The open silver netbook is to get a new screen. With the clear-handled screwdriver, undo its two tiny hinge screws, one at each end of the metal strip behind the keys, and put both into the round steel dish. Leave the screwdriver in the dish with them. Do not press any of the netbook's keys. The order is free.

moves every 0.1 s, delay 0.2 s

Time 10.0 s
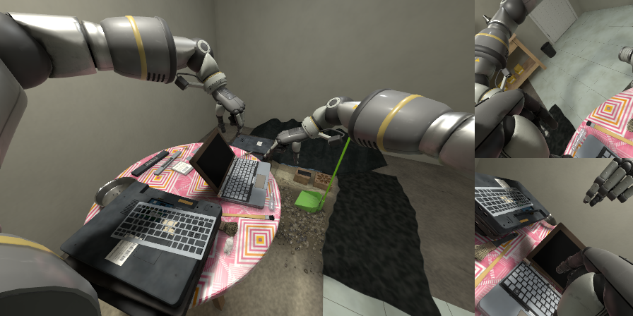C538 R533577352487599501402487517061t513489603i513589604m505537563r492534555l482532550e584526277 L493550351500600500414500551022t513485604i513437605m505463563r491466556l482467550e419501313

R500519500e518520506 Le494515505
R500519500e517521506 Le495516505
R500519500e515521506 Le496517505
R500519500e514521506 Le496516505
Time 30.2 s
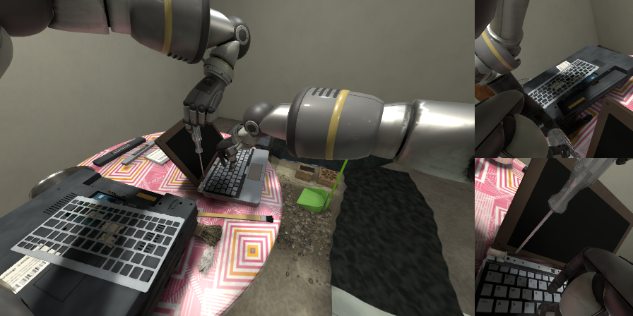C538 R492576343500600500429500570006t513526605i513553605m505536563r492534556l482533550e568519278 L474542337474596508535502594006t513473604i513447605m506463553r492466548l482466543e436487310

L499504499
hold
L500500500
hold
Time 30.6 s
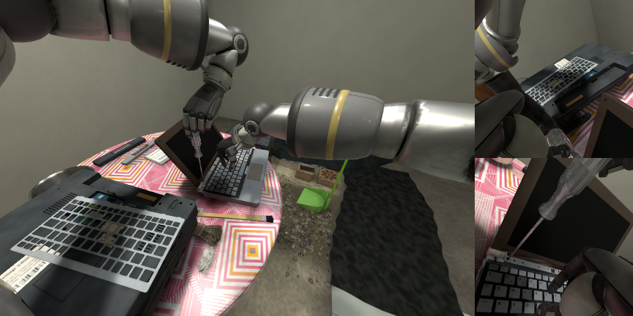C538 R492576343500600500429500570006t513526605i513553605m505536563r492534556l482533550e568519278 L473545337474596508535502594006t513473604i513447605m506463553r492466548l482466543e435488310

hold
L501500500
L501501500
hold
L500502500
hold
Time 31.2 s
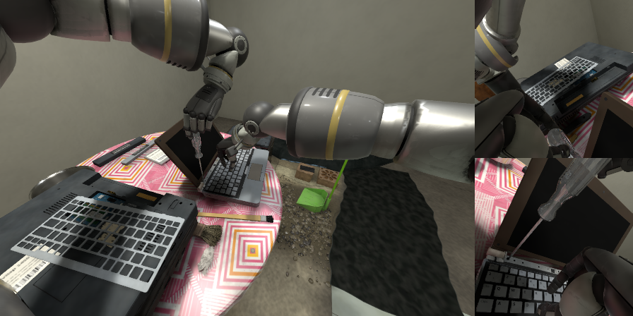C538 R492576343500600500429500570006t513526605i513553605m505536563r492534556l482533550e568519278 L473545337474596508535502594006t513473604i513447605m506463553r492466548l482466543e435488311

L500501500
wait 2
L500501500
hold
L500502500
hold
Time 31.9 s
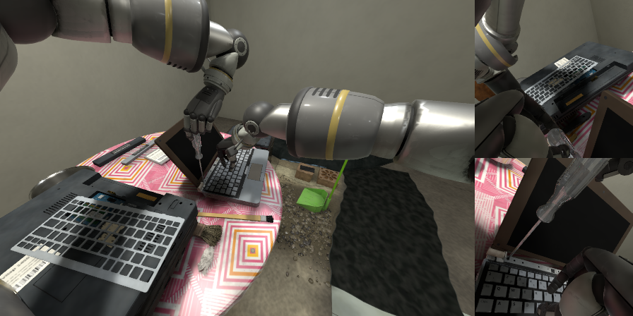C538 R492576343500600500429500570006t513526605i513553605m505536563r492534556l482533550e568519278 L473546337474596508535502594006t513473604i513447605m506463553r492466548l482466543e435488311

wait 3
L500502500
L500503500500496500500
L500503501500488500500
R500500501 L499503502500483500500
L499504501500481500500
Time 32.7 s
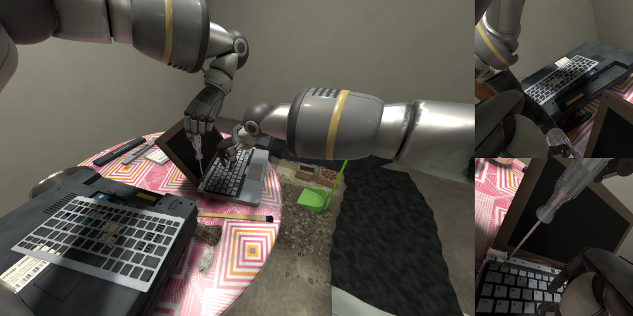C538 R492576343500600500429500570006t513526605i513553605m505536563r492534556l482533550e568519278 L474546337474596507530502595006t513473604i513447605m506463553r492466548l482466543e435489311

L500504501500480500500
L500504502499480500500
L499504502499481500500
L499504501500481500500
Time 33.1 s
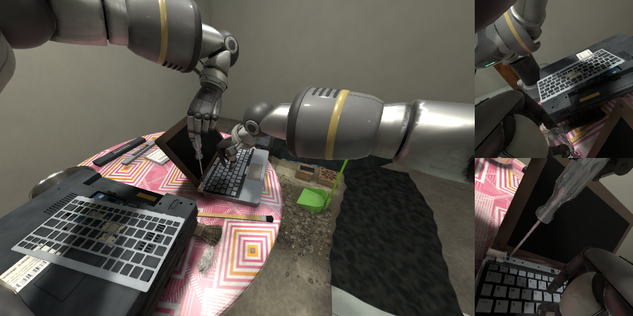C538 R492576343500600500429500570006t513526605i513553605m505536563r492534556l482533550e568519278 L474546337473596499502502600005t513473604i513447605m506463553r492466548l482466543e433490311

L499504501500480500500
L499504502500480500500
L499504502500480500500
L499504501500480500500t505485496i502516494m500499500r500499499l500499499
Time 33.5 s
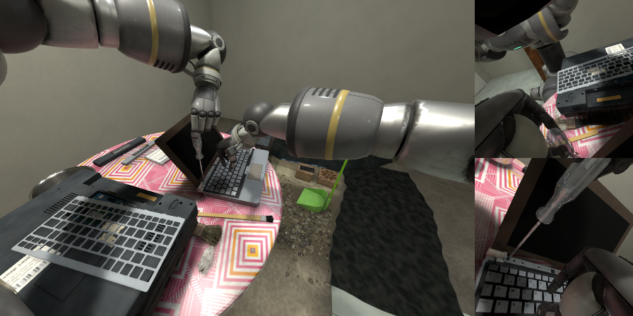C538 R492576343500600500429500570006t513526605i513553605m505536563r492534556l482533550e568519278 L474546337475596491473502596005t511473603i513447605m506463553r492466548l482466543e428491310

L498504501500480500500
L498504501499480500500
L499504501499480500500
L499504501500480500500t508485495r499499500
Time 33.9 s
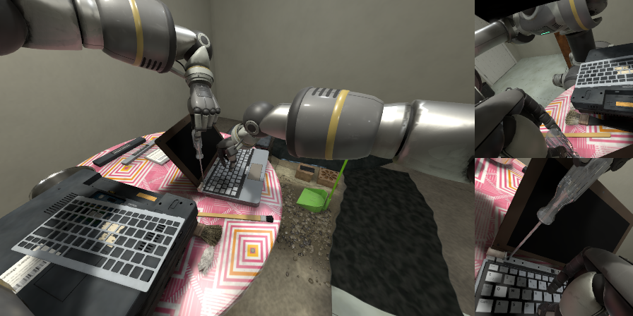C538 R492576343500600500429500570006t513526605i513553605m505536563r492534556l482533550e568519278 L473546337479596484446502584006t510473604i513447605m506462553r492465547l482465543e422491309

L498503501500480500500
L498503501499480500500
L499504501499480500500
L499503500500480500500
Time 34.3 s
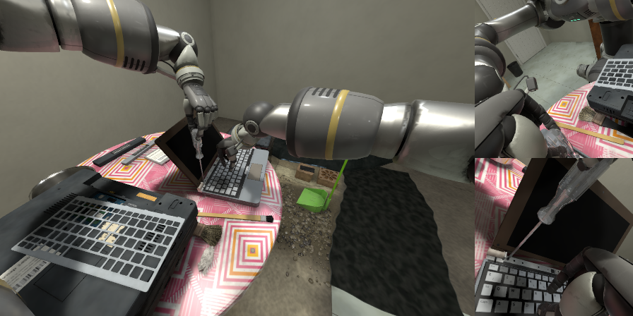C538 R492576343500600500429500570006t513526605i513553605m505536563r492534556l482533550e568519278 L473546338484596479424502565006t510473604i513447605m506462553r491464547l482465542e415492306

L499503500500480500500
L499504500500480500500t509484495
L498504500500480500500
L498504501500480500500
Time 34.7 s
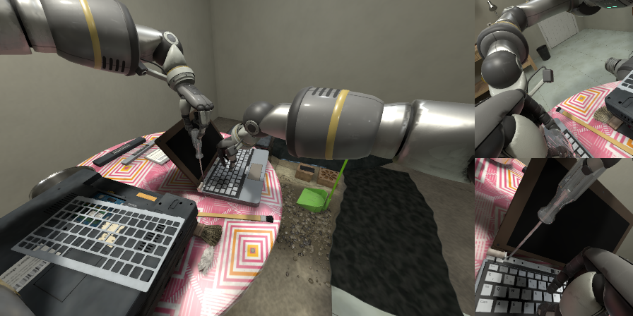C538 R492576343500600500429500570006t513526605i513553605m505536563r492534556l482533550e568519278 L473546337491596475409502540006t510473603i513447605m506462553r491464547l482465542e408492301

L499504501499480500500
L499504500499480500500
L498504500500480500500
L498504500500480500500
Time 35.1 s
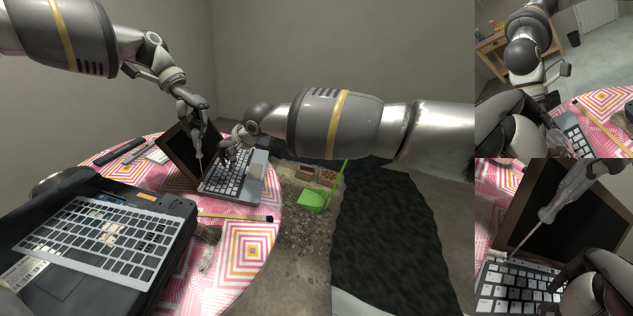C538 R492576343500600500429500570006t513526605i513553605m505536563r492534556l482533550e568519278 L473546338499596473401502512006t510473603i513447605m506462553r491464547l482465542e400493296

L499504500500480500500t510484495
L499504500500480500500
L499504499499480500500
L499504499499480500500
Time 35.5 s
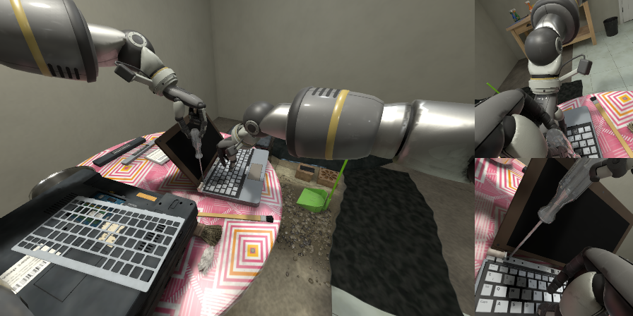C538 R492576343500600500429500570006t513526605i513553605m505536563r492534556l482533550e568519278 L473546338507596474402502483006t511473604i513447605m506462553r491464547l482465542e394494290

L499504500500480500500
L499504499500481501500
L499504499500485501500
L499504500500492500500
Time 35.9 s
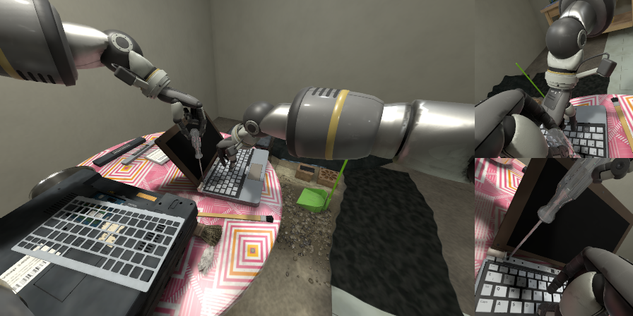C538 R492576343500600500429500570006t513526605i513553605m505536563r492534556l482533550e568519278 L473546338514596477411502455006t512474604i513447605m506462553r491464547l482465542e391491284

hold
hold
hold
Le502496500
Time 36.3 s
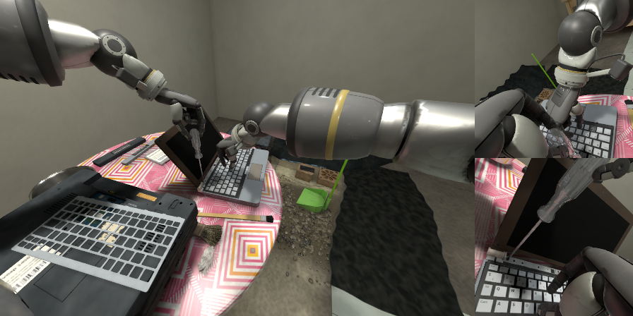C538 R492576343500600500429500570006t513526605i513553605m505536563r492534556l482533550e568519278 L473546337516596479416502446006t512474604i513447605m506462553r491464547l482465542e390490283

hold
hold
hold
L500504500
